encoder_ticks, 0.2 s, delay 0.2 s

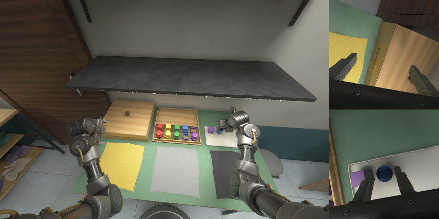R joints 23 6 20 84 -40 -84 24, 614 -378 843, 41 -4 -91, -8 -100 0, 43. L joints 16 -8 28 112 -11 -97 -108, 540 355 902, 48 0 -88, 88 0 48, 110. Torso joints 817. Base. Head 0 46. Camera 131 0 1515, 70 0 -72, 0 -100 0
2313,2119,2279,3007,1588,1096,2323,43,2227,1953,2362,3321,1924,946,817,110,817,0,0,2048,2048,2570

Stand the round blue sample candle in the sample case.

2301,2135,2251,2985,1611,1136,2328,43,2226,1953,2362,3321,1924,947,817,110,818,0,0,2048,2048,2570
